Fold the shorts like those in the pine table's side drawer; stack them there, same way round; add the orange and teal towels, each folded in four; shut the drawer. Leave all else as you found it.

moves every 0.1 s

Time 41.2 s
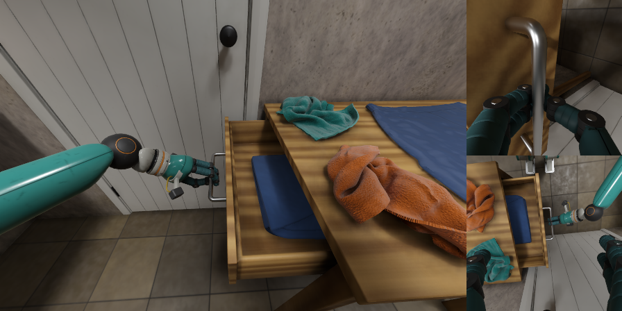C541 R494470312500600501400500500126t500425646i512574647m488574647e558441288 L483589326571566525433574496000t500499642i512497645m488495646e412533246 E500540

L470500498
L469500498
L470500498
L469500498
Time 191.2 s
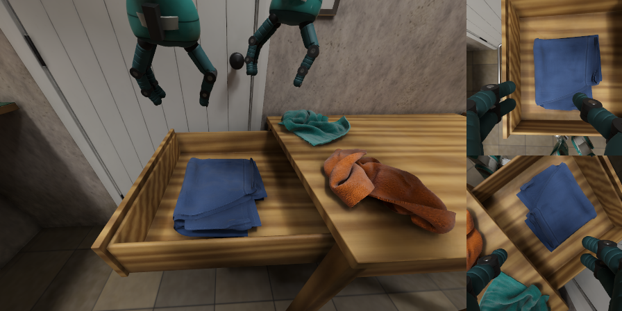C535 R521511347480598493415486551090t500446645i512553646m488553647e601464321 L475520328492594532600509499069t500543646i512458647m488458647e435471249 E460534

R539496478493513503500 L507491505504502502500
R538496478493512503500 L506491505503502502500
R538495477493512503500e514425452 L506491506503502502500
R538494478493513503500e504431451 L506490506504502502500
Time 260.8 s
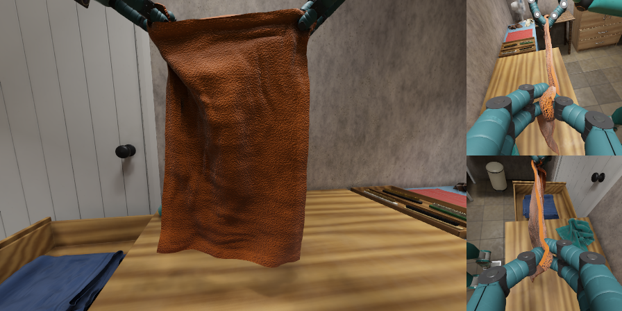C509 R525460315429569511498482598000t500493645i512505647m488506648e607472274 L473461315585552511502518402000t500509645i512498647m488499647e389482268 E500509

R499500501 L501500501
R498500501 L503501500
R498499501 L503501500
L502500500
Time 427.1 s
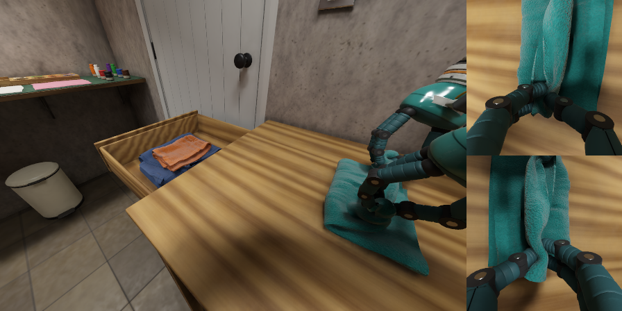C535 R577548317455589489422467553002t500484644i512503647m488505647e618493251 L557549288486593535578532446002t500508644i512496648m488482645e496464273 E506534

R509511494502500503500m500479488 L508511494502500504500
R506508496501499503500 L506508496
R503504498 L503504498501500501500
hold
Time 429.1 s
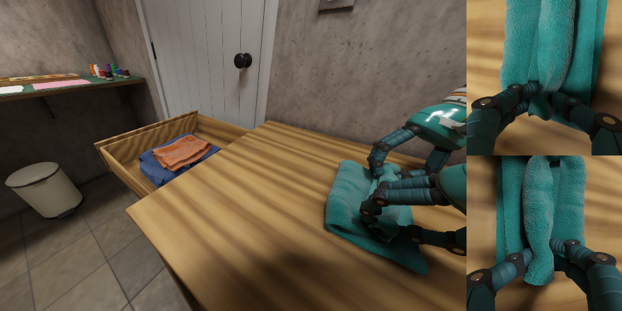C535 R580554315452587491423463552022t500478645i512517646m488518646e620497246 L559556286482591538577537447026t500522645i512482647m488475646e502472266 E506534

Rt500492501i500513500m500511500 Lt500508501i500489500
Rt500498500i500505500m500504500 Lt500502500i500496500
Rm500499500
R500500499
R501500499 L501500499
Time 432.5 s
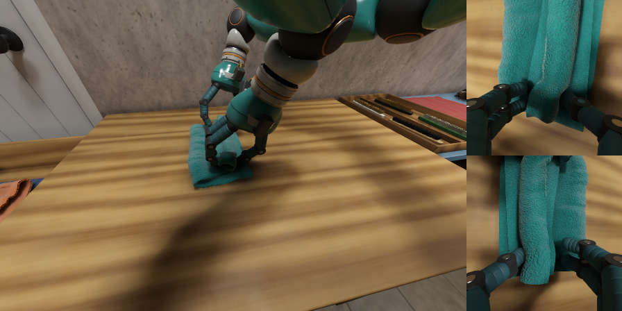C541 R489552346475587458410462477041t500471645i512529646m488528646e567495331 L497554312460591511590537523040t500529646i512472646m488472646e475470255 E457540

hold
hold
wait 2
R502501501501500497500 L502500500500500498500
R504501501501500495500 L505501501501500495500
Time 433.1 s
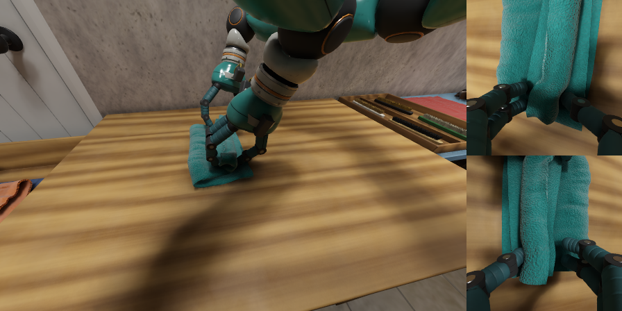C541 R490553347477588459409465476041t500471645i512529646m488528646e567495331 L498554312462592511591535523040t500529646i512472646m488472646e474470255 E457540

R505501501501500494500 L506501502501499494500
R506502501502500494500 L506501501501500494500
R506502501502500494500 L505501501502500494500e493496500
R506501501501500494500 L505502501502500494500e493496500
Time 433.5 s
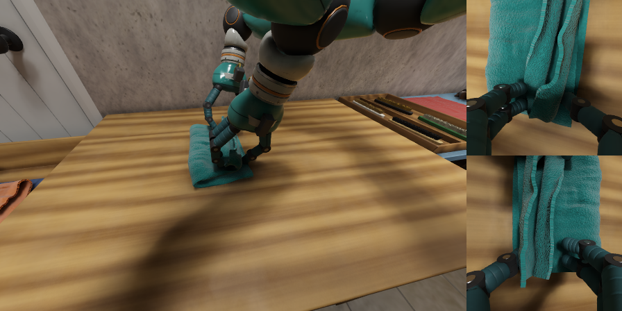C541 R492553347485591461407474476041t500471645i512529646m488528646e566493331 L501554313470594514593526524040t500529646i512472646m488472646e471470255 E457540

R506500501501500495500 L507501502501500495500
R508501501501500495500 L509501502501500495500
R509499502501500496500 L509499502501500496500
R510499502501500496500 L509499501501500496500
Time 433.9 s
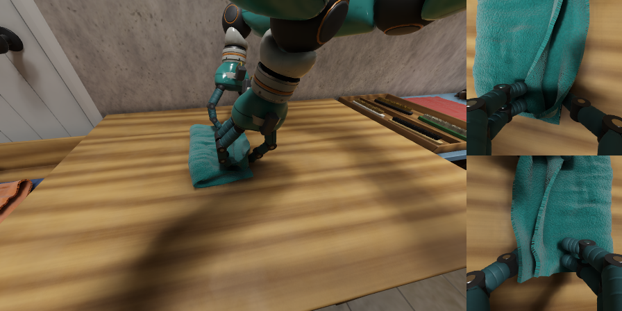C541 R496553348491592462405480476041t500471645i512529646m488528646e565492332 L504555314476596515595520524040t500529646i512472646m488472646e470469255 E457540

R510500502501500496500 L510500501501500496500
R509499502501500496500 L509500502501500496500
R509500502501500496500 L509500502501500496500
R509500502501500496500 L509500502501500496500
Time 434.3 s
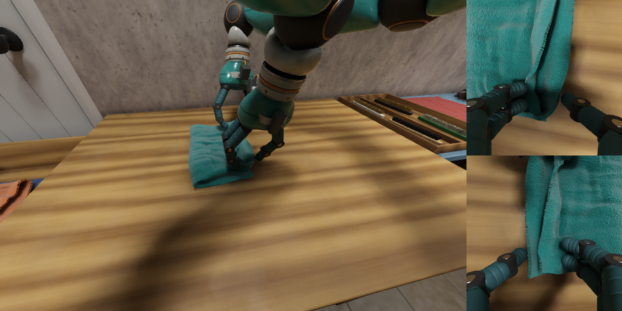C541 R500553349496593463404486475041t500471645i512529646m488528646e567491332 L509554314482597516596514525040t500529646i512472646m488472646e470470255 E457540

R509499501501500496500 L510500502501500496500
R509499502501500496500 L510499502501500496500
R509499502501500496500 L509499502501500496500
R509500502501500496500 L509500502501500496500
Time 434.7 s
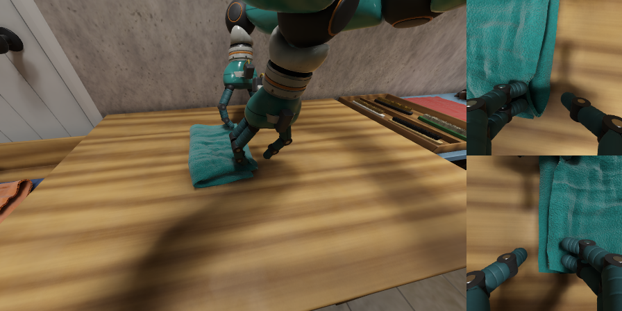C541 R504553350502594465403492475041t500471645i512529646m488528646e568490332 L513554315488598518597508525040t500529646i512472646m488472646e471471255 E457540

R509500502501500496500 L509500502501500496500
R510500501501500496500 L509500502501500496500
R509499501501500496500 L509499502501500496500
R509499502501500496500 L509499501501500496500
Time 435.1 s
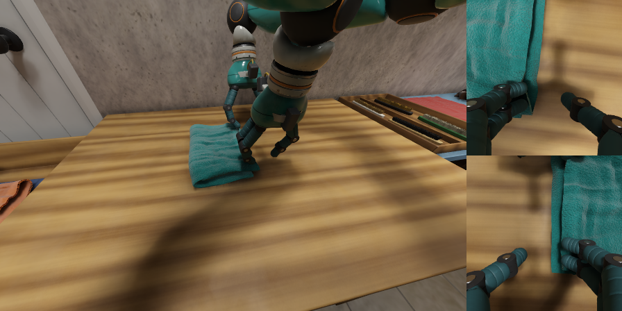C541 R508553350507594466403499475041t500471645i512529646m488528646e569489332 L517554316493598519597502525040t500529646i512472646m488472646e471472255 E457540

R506494502501500497500 L506495501501500497500
R503490501 L502490501501500498500
R500487500500500499500 L500487500
R500487499500500498500 L500487499500500498500
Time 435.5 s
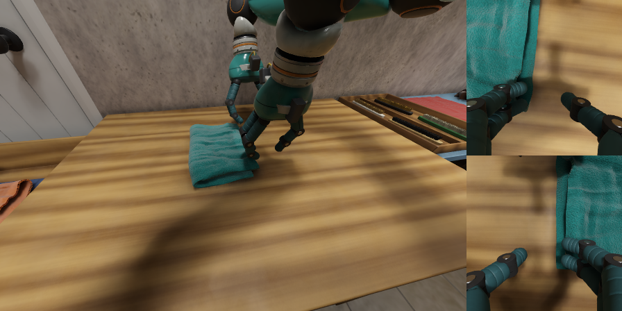C541 R510549351510594467403501475041t500471645i512529646m488528646e569487333 L518550316496598520597499525040t500529646i512472646m488472646e469470255 E457540

R500487500500500498500 L500487500e495489501
R500488500 L501488501500500498500
R501493500500500499500 L501493500
L500497500
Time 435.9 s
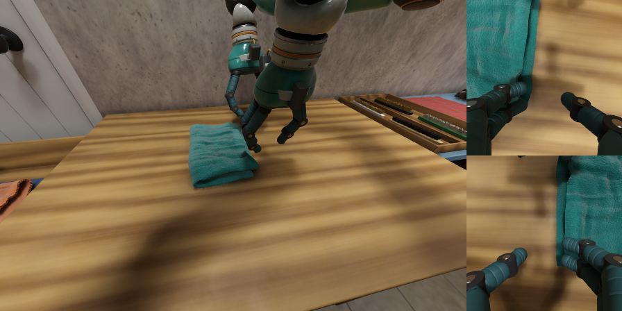C541 R510544351512594467403503475041t500471645i512529646m488528646e569485334 L518546316498598520597496525040t500529646i512472646m488472646e467466255 E457540

R500500500
hold
R499500500t500495500i500504500m500505500 L499500500t500504500i500496500m500496500
R494499499 L494499499t500505500i500495500m500495500
R487498497501500500500 L488498497501501500500
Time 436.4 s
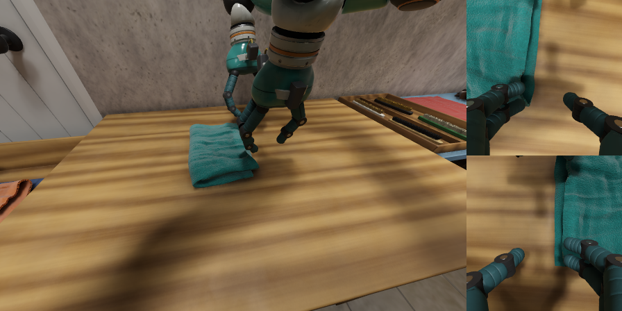C541 R508544350512594467403503475048t500467645i512532646m488532646e568485334 L517545316498598520597496525047t500533646i512468646m488469646e466466255 E457540

R479497495502501499500 L480497496501501499500
R474496494 L474496495
R472496494502501499500e476498502 L471496494501500499500
R472497494502500499500 L471497493501501498500
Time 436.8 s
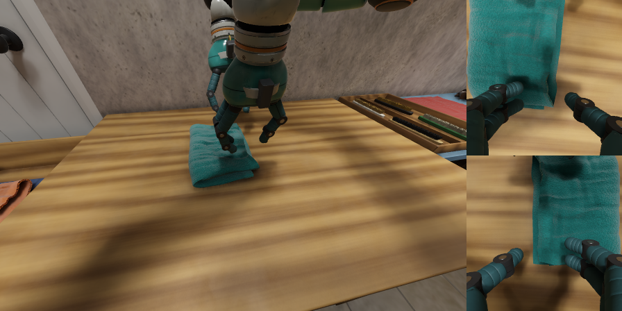C541 R497542348513595470403506477050t500466645i512532646m488533646e560485334 L506544314500597522597495524049t500534646i512467646m488467646e455464254 E457540

R472499494502500498500 L472499493501501498500
R472502493502500498500 L472501494501500498500e472495491
R472504493503500498500 L472503494502500498500
R472506494503500497500 L472506494502500497500
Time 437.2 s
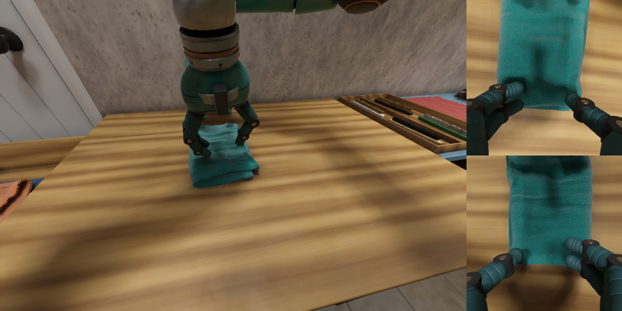C541 R485544345516595473403510477050t500466645i512532646m488533646e548486333 L494544311503597525597491523049t500534646i512467646m488467646e441462250 E457540

R472508493503500497500 L473509493502500496500
R473509493503500497500 L473508494502500496500
R479507495503500497500 L478507495502500497500
R485505496502500498500 L485506497
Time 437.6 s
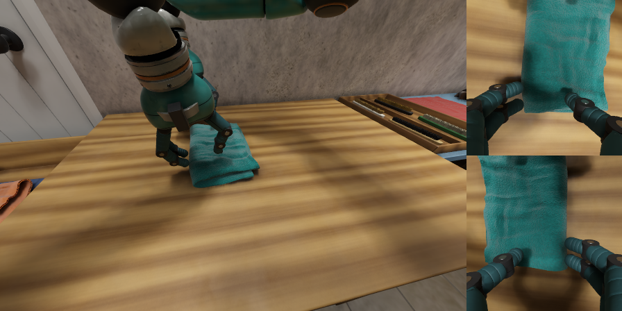C541 R475547343521595477404515477050t500466645i512532646m488533646e535487330 L484548309508596528596485523049t500534646i512467646m488467646e430464244 E457540

R492503498 L492503498501500499500
hold
hold
hold
hold
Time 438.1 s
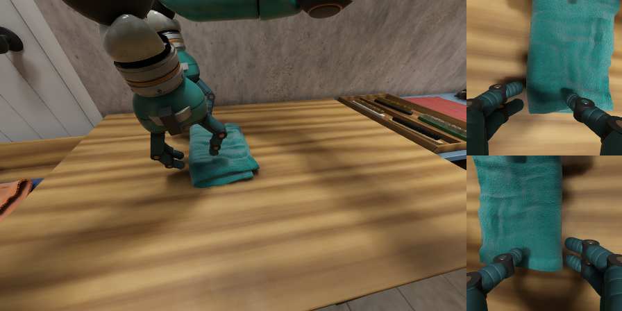C541 R474547342521595478404516477050t500466645i512532646m488533646e532487329 L482548308509595529596484523049t500534646i512467646m488467646e428465242 E457540

R500504501 L500504500
R500508501 L500508500
R500510500 L499510500
R500509501 L499509500
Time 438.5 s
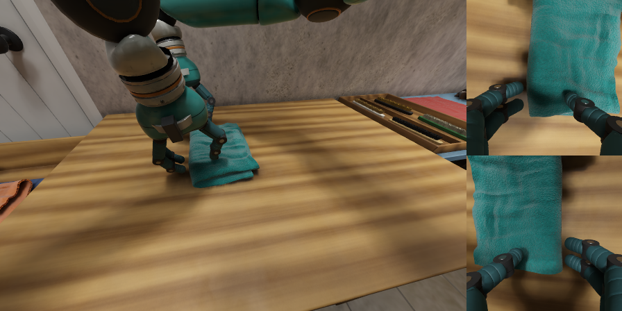C541 R474550342521595477404516477050t500466645i512532646m488533646e532488329 L482551308509595528596484523049t500534646i512467646m488467646e428467243 E457540

R499509501 L499509500
R499509501 L500509500e503502502
R499510501 L500509499
R500509501 L499508499
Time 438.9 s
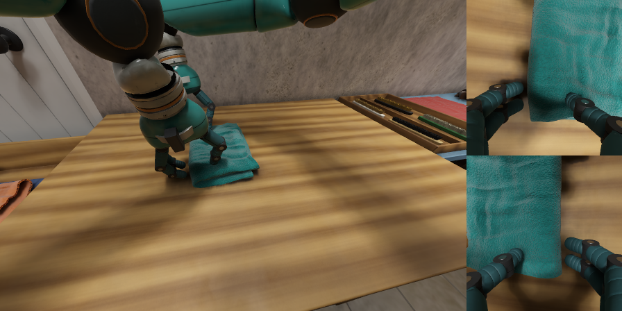C541 R473554343521595477404516477050t500466645i512532646m488533646e530490328 L482555308509595528596484523049t500534646i512467646m488467646e429468243 E457540

R500505500 L499506500
L500502500
R500500500
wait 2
R500501500 L500501501
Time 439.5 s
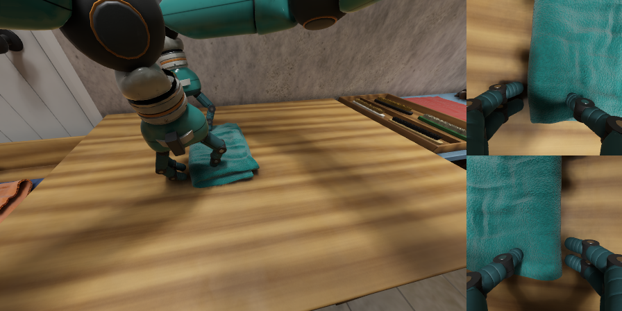C541 R474555343521595478404516477050t500466645i512532646m488533646e530490327 L482556308509595529596484523049t500534646i512467646m488467646e429469243 E457540

R501502499 L500502501
R501503499 L501503501
R501503500 L500503501
R500503500 L500503501
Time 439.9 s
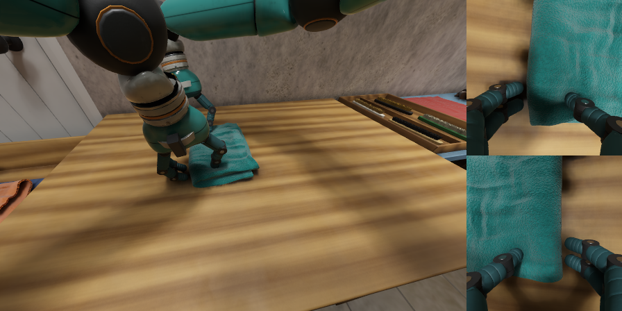C541 R474556343521595478404516477050t500466645i512532646m488533646e531491327 L482557308509595529596484523049t500534646i512467646m488467646e429470243 E457540

R500503499 L500503501
R501503499 L500503501t500501500
hold
R501503500
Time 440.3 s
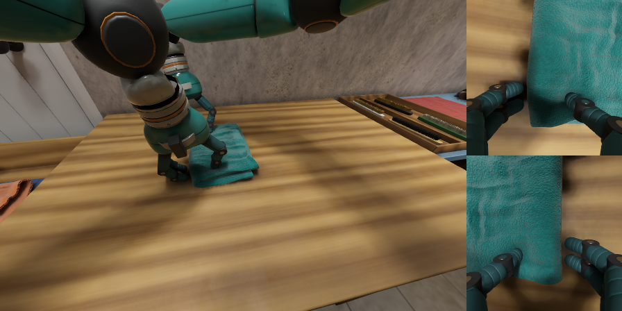C541 R474557343520595478404515477050t500466645i512532646m488532646e531491327 L482558309509595528596484523050t500534645i512467646m488468646e429471243 E457540

L500503501m500499501
Rm500501501
hold
R501503500t500500501
Lm500498502
hold
Rm500502501
hold
Rm500503502
Rt500505499i500497500m500497501 Lt500496500i500504500m500503501
Rt500506500i500496501m500496501 L500502500t500495500i500505500m500505500
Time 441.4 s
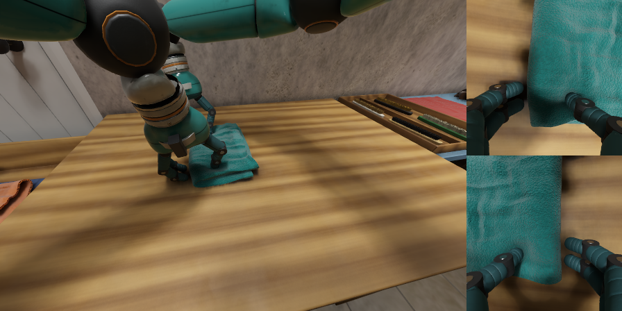C541 R474557343520595478404515477048t500466646i512532646m488532646e531491328 L482558309508596528596485523049t500534645i512468646m488468647e430471244 E457540

R501502500m500495500 Lt500495500i500505500
R502502500500500499500t500506500i500496500m500495500 Lt500495500i500505500m500505500
Rt500506500i500495500m500495500 Lt500495500i500505500m500505500
Rt500506499i500495500m500495500 Lt500495500i500505500
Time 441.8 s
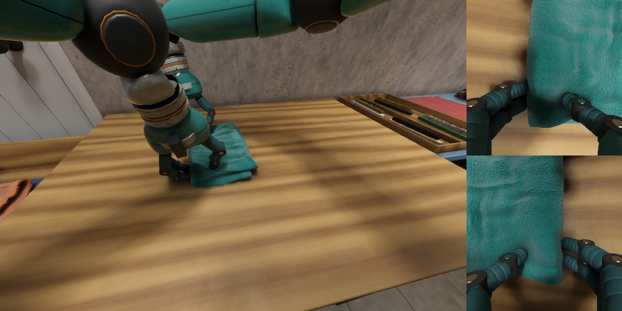C541 R474557342520595478404515477039t500472646i512527647m488528646e531491328 L482558309509595528596484523039t500529646i512474646m488473646e429471243 E457540

Rt500507499i500495500m500495500 Lt500494500i500505500m500505500
Ri500495500m500495500 L499502501t500494500i500505500m500505500
R499502500t500506500i500495500m500495500 Lt500494499i500505500m500505500
Rt500506500i500495500m500495500 Lt500493499i500505500m500505500
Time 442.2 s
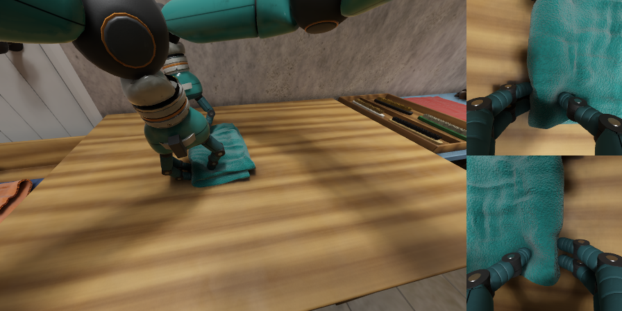C541 R474557342521595478404516477030t500476646i512522647m488523647e531491327 L482558309509595529596484523030t500525646i512479647m488478647e429471243 E457540

R500503500t500501500i500494500m500495500 L499503500i500505500m500505500
Ri500494500m500495500 Lt500494500i500505500m500505500
Ri500494500m500494500 Lt500500499i500505500m500505500
Ri500494499m500494499 Li500505500m500506500
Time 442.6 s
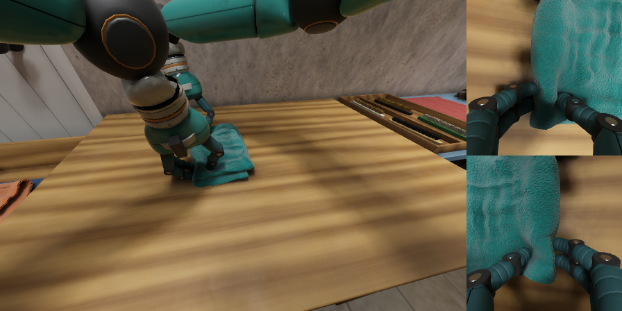C541 R474557342521595478404516477025t500475646i512517647m488518647e531491327 L482558309509595529596484523023t500523646i512484647m488482647e429471243 E457540

Ri500493499m500494499 L500503500i500505500m500506500
Rm500494499 L500503500i500505500m500506500
R501503500i500494500m500495500 Lt500501501i500506500m500506500
Ri500495500m500495500 Li500506500m500506500
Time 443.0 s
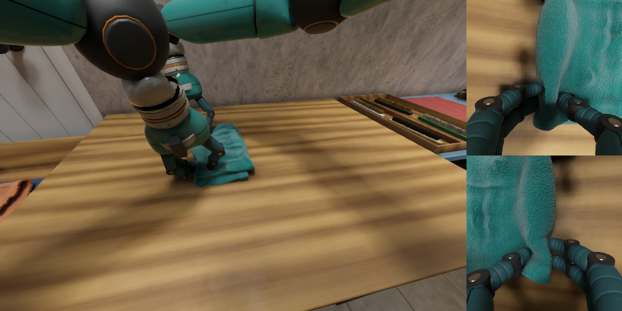C541 R474557342521595478404516477021t500475646i512512647m488514647e531491327 L482558309509595529596484523019t500524645i512489647m488487647e429471243 E457540

Ri500494500m500495500 Li500506499m500507499
R501503500i500493499m500494499 Li500507499m500507499
Ri500492499m500493499 L501503500i500506499m500507499
R501503500i500492499m500493499 Li500506500m500506500
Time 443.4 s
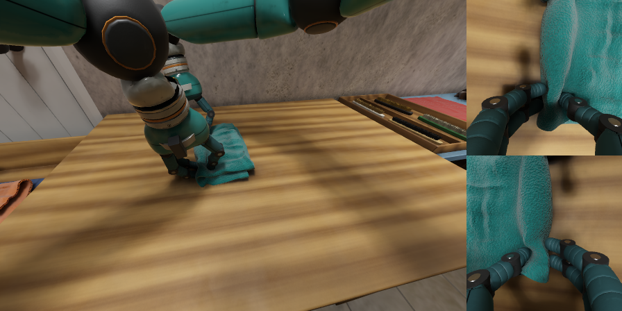C541 R474558342521595478404516477018t500474646i512508648m488510647e531492327 L482558309509595529596484523015t500525646i512494647m488493647e429471243 E457540

Rt500502499i500492498m500493499 Li500506499m500506499
Ri500493498m500493499 Lt500493498i500505498m500505498
Ri500496498m500493499 Lt500482494i500513493m500512494
Rt500502499m500493499 Lt500472489i500519489m500519490
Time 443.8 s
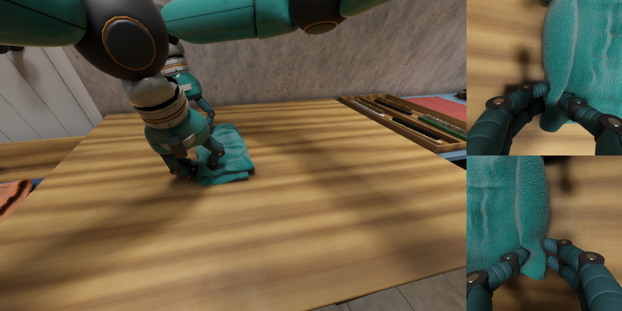C541 R474558342521595478404516477016t500473646i512505648m488507648e531492327 L482558309509595529596484523010t500524646i512498647m488497647e429471243 E457540

Rt500512496i500490495m500491495 Lt500471487i500520488m500520488
Rt500523492i500482491m500484491 L499503499
Rt500531487i500477487m500479487
Rt500528488m500481489 Lm500519489
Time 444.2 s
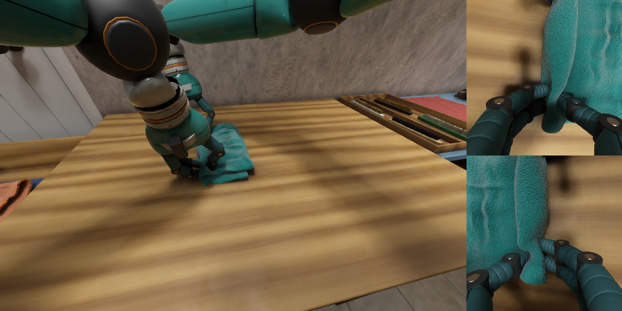C541 R474558342521595478404516477008t500476645i512501646m488502645e531492327 L482558309509595529596484523007t500522645i512499646m488498646e429471243 E457540

Ri500481489m500482490 L499504499
hold
R500503500
hold
hold
hold
hold
L499504499
hold
hold
hold
hold
R500503500
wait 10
R501499501 L500499499
R503493501 L501494500
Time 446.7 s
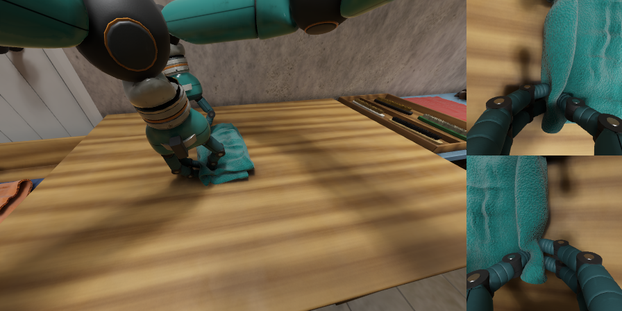C541 R474557342521595478404516477007t500477644i512501646m488502645e531492328 L482558309509595529596484523007t500522645i512499646m488498646e429471243 E457540

R505486501 L504488500
R507481501 L507482501
R508479501 L508479501
R510480501 L508481500
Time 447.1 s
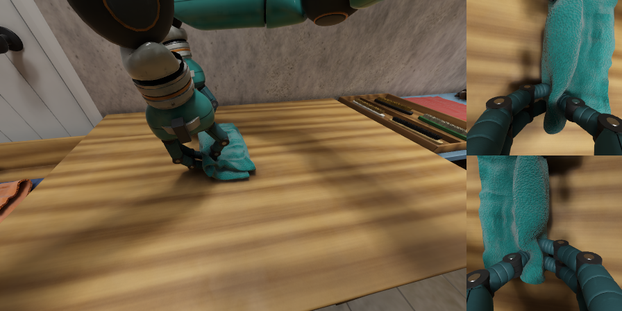C541 R477550343520595478404515477007t500478644i512501646m488502645e536489330 L485551310509595529596484523006t500522645i512499646m488498646e430467244 E457540

R512482501500501501500 L510482500499501501500
R513483501500501502500 L512483501499501502500
R515484501499501502500 L514483501499501502500e512486506
R516484500499502502500e521488507 L515484500499501502500e512486506
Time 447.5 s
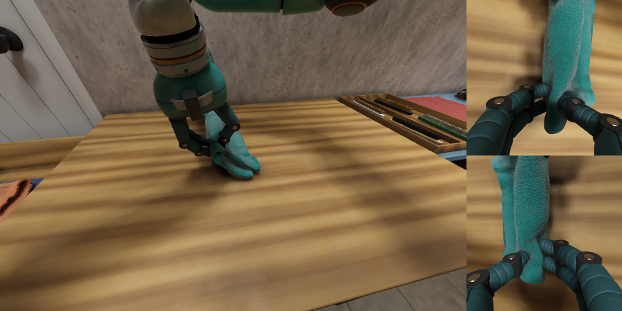C541 R483542343518596478403513478007t500478644i512501646m488502645e544486333 L490543310507596528597487522006t500522645i512499646m488498646e434462246 E457540

R516484500499502502500e522483507 L514484500499502502500e512488506
R517484500499501502500e522486506 L514485500499502502500
R516484501499501502500e521490504 L515484500500502502500
R517485500499502502500 L516485500500501503500
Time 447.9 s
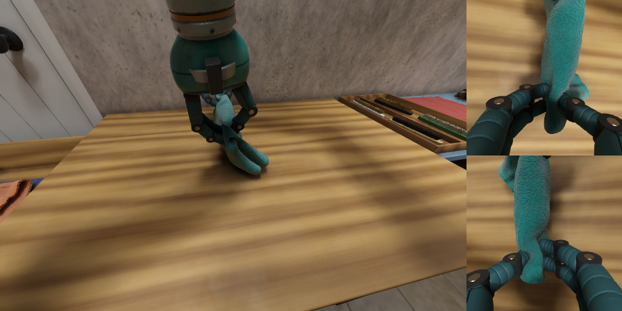C541 R490535343514596477402509480007t500478644i512501646m488502645e553480335 L496536310505596527598490519006t500522645i512499646m488498646e439457248 E457540

R517485501500502502500 L516485500500501503500
R517484501500501502500 L515484501499502502500
R518485500499501502500 L515485501499502502500
R518486500499502502500 L516486500
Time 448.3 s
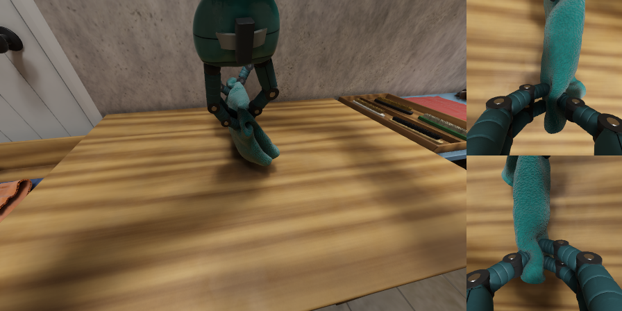C541 R497528343510597476402506483006t500478644i512501646m488502645e563476336 L502529310502597526598494517006t500522645i512499646m488498646e445453250 E457540

R518486501 L517486500500501502500
R517486501499501501500 L517486501499502502500
R518486501499501502500 L516486501499502503500
R518486501499502502500 L517486501
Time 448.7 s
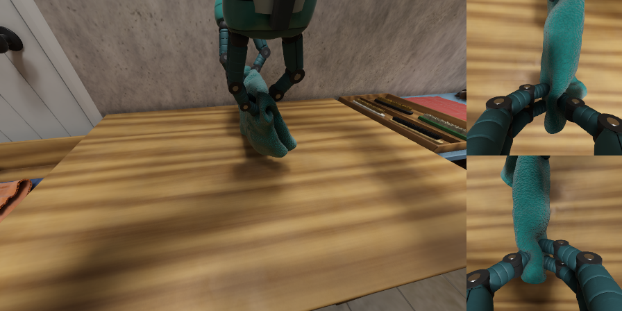C541 R505522344507597475401503485006t500478644i512501646m488502645e572472335 L509523311499597525599497515006t500521645i512499646m488498646e452450252 E457540

R518486501500502502500 L517486501500501502500
R518487501500501502500 L516486500500502502500
R515489501499501502500 L513489500500502502500
R510492500 L509492500
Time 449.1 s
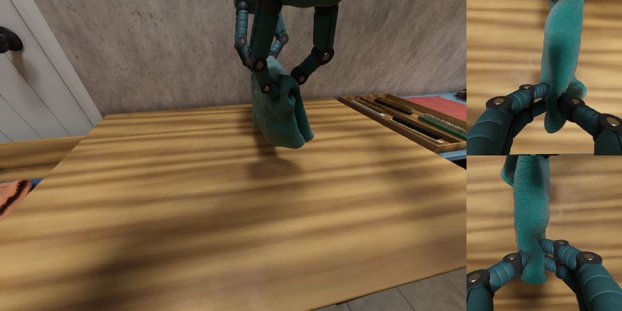C541 R512516344503597475401500487006t500478644i512501646m488502645e580468333 L516517311497597525599500513006t500521645i512499646m488498646e458447253 E457540

R505496500 L505496500
Le504496500
hold
hold
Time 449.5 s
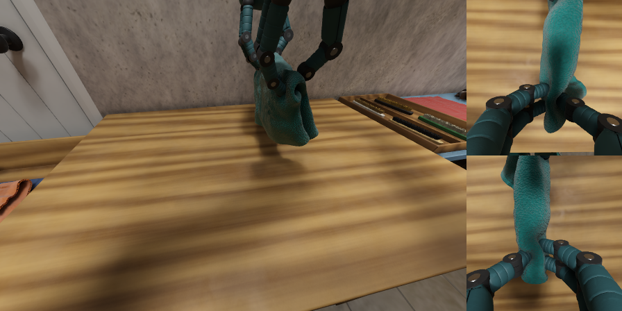C541 R513515344503597474401500487006t500478644i512501646m488502645e581468333 L517516311496597525599500513006t500521645i512499646m488498646e460445253 E457540

hold
hold
hold
hold
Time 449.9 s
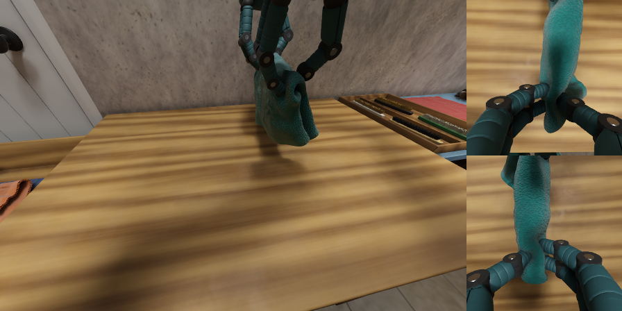C541 R513515344503597474401500487006t500478644i512501646m488502645e581468333 L517516311497597525599500513006t500521645i512499646m488498646e460446253 E457540

hold
hold
hold
hold
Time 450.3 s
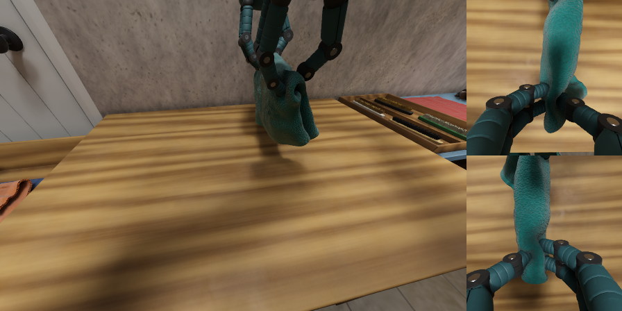C541 R513515344503597474401500487006t500478644i512501646m488502645e581468333 L517516311497597525599500513006t500521645i512499646m488498646e460446253 E457540

hold
hold
hold
B500501500
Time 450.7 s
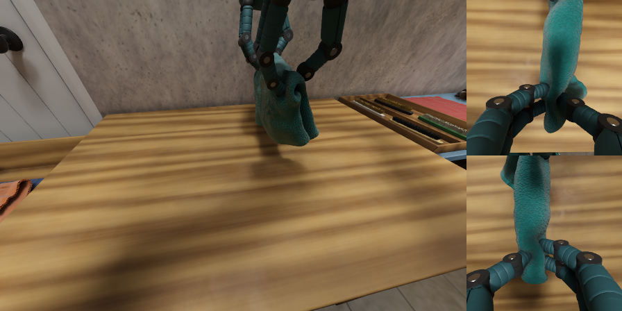C541 R513515344503597474401500487006t500478644i512501646m488502645e581468333 L517516311497597525599500513006t500521645i512499646m488498646e460446253 E457540

B500503500
B501507500
B501510499
B502513499
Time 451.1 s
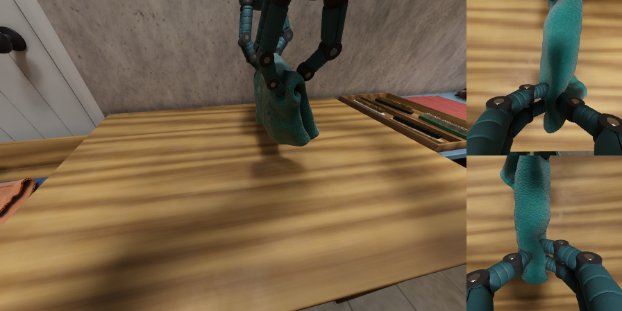C541 R513515344503597474401500487006t500478644i512501646m488502645e581468333 L517516311497597525599500513006t500521645i512499646m488498646e460446253 E457540

B502516500
B502520500
B503523500
B503525500
